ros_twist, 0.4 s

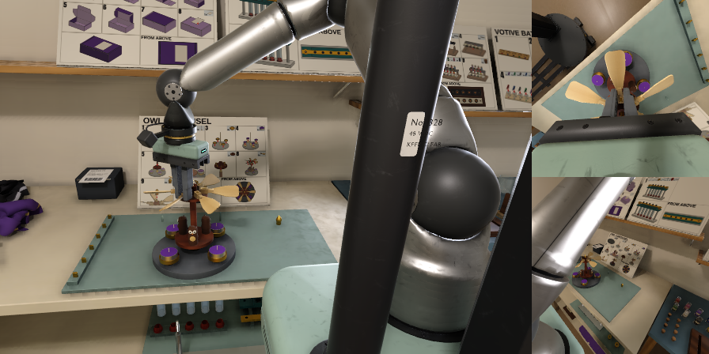R 387 349 985, 1 -1 -100, 53 85 0, 10. Camera -304 291 1295, 92 -17 -36, -16 -99 4

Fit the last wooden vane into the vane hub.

twist: {linear: {x: 0.000, y: 0.000, z: -0.001}, angular: {x: 0.00, y: 0.00, z: 0.00}}
gripper: {position: 0.025}
